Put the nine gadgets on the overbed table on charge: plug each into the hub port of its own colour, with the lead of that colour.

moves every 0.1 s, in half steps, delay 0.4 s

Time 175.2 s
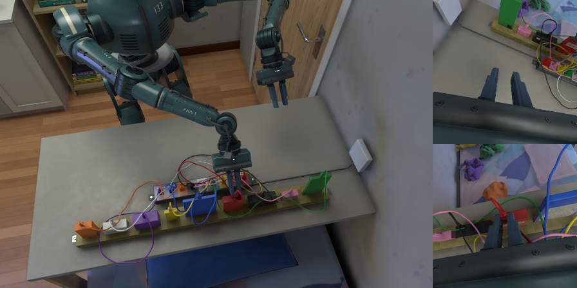C558 R512735353515572433402502481010e435682417 L549717423523573436407498464023e553681531

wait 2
R495498488
R490498477
R486500472
R485502478
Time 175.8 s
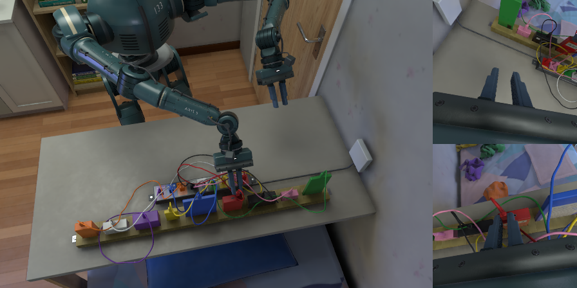C558 R513735354515572432402502481010e436682418 L549717423523573436407498464023e553681531

R489506485
R496510493
R501510499
R504506502
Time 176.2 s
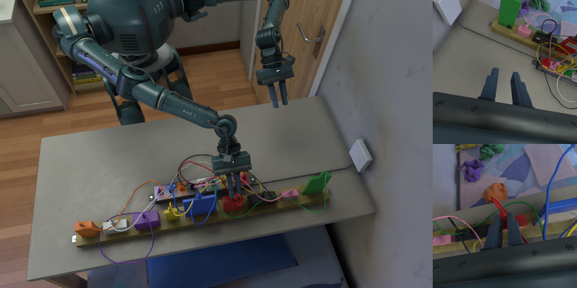C558 R511735350515572433402502481010e435683417 L549717423523573436407498464023e553681531

R507504502
R510502502
R514502504
R514502504
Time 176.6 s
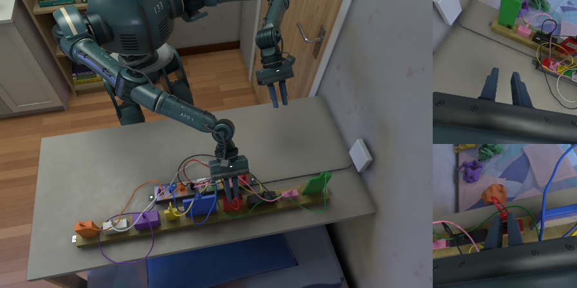C558 R510736348515572432402502481010e435684416 L549717423523573436407498464023e553681531

R510496505
R505488506
R498480504
R488482508
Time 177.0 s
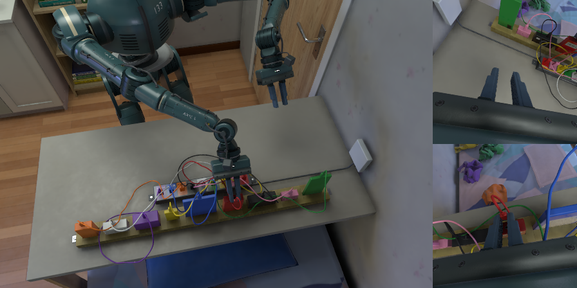C558 R511736348514572432402502481010e438687420 L549717423523573436407498464023e553681531

R484490515
R479496516
R487498512
hold
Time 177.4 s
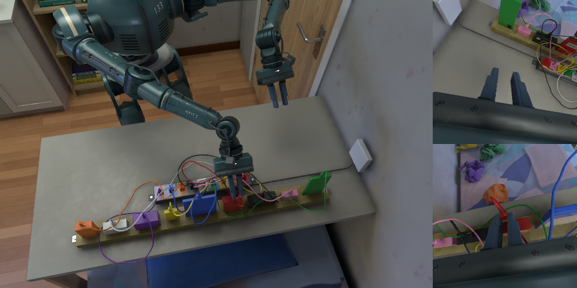C558 R513734349515572432402502481010e438686421 L549717423523573436407498464023e553681531

hold
hold
R500488500
R499468499
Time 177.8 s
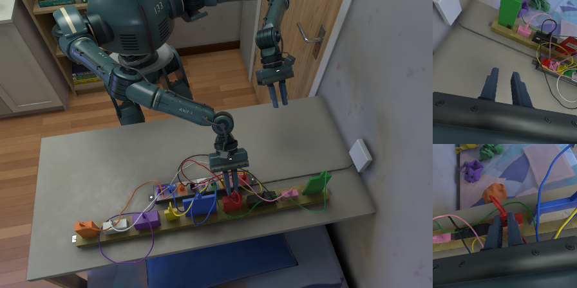C558 R509733352515572432402502481010e431678413 L549717423523573436407498464023e553681531

R490438495e488460492
R479416489e476440489
R461414484
R444428480
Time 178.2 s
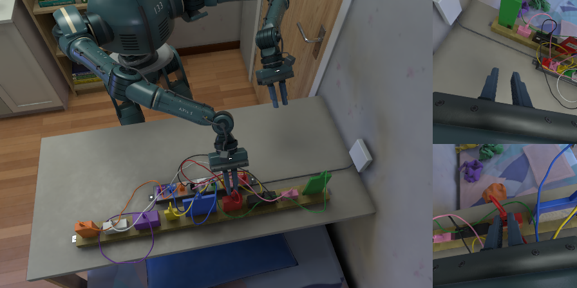C558 R509732352515572432402502481010e431678413 L549717423523573436407498464023e553681531

R436452477
R436474477
R451490485
R469498490
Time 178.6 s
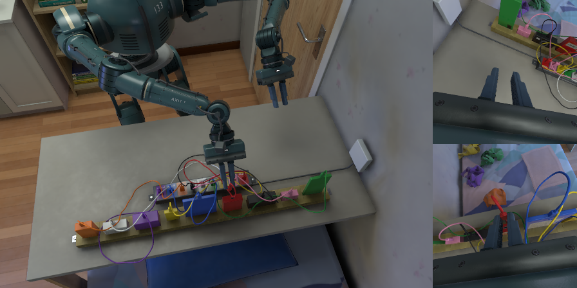C558 R505716350515572432402502481010e426667410 L549717423523573436407498464023e553681531

R487502495
R496502498
hold
hold
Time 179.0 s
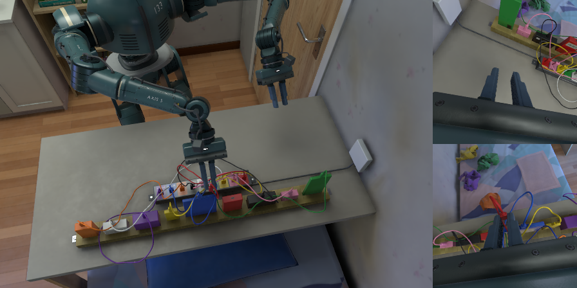C558 R492709346515572432402502481010e412660404 L549717423523573436407498464023e553681531

hold
hold
R501510499
R501522499
R507540499e513512502
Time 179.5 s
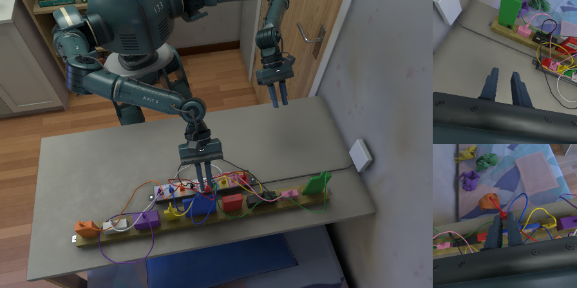C558 R490709345515572432402502481010e410659403 L549717423523573436407498464023e553681531

R518550502e522524504
R535544509e539532510
R549530515e551530521
R557512518
R559504520
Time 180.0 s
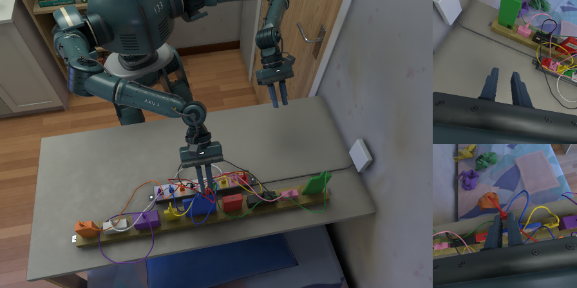C558 R490714345514572433402502481010e412661403 L549717423523573436407498464023e553681531

R551516521
R540536520
R523546514
R510546508
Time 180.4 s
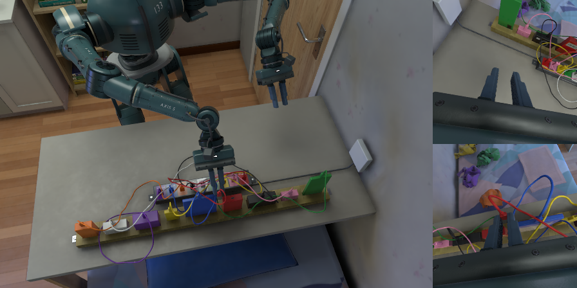C558 R500721348514572433402502481010e422668407 L549717423523573436407498464023e553681531

R503534503
R500522503
R500510500
hold
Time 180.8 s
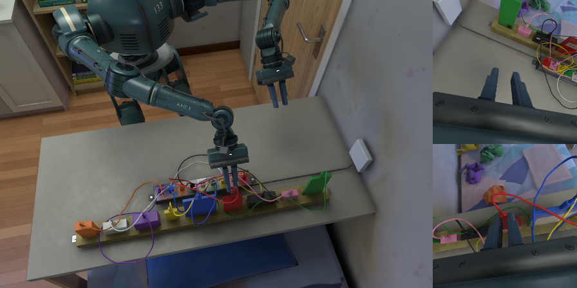C558 R509727352514572433402502481010e431675413 L549717423523573436407498464023e553681531

hold
hold
R499504501
R499512501
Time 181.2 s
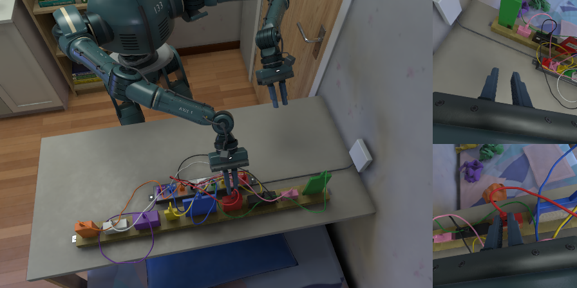C558 R509732352515572432402502481010e431678413 L549717423523573436407498464023e553681531

R499520499
R500524500
R501526501500498500500
R500528503503498500500
R500532503
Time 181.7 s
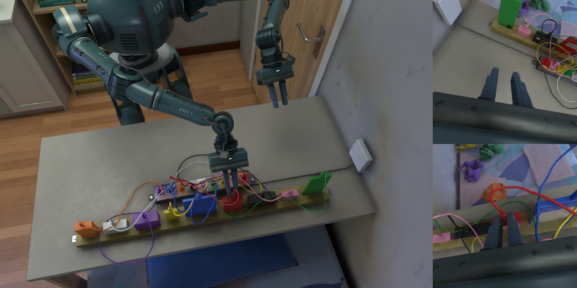C558 R509734352515572432402502481010e431679413 L549717423523573436407498464023e553681531

R498538504507500502500
R498540504
R498544504511498503500
hold
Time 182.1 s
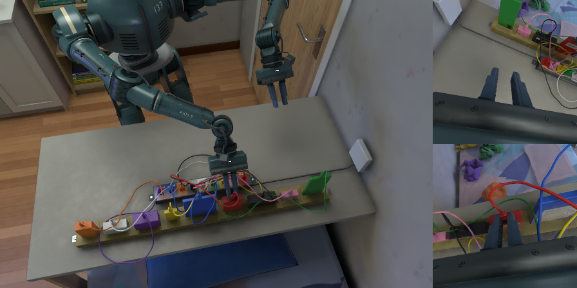C558 R509737352515572432402502480010e432681413 L549717423523573436407498464023e553681531

hold
R500524503e503500503 Le499500499
R500506503510500502513
R500502503
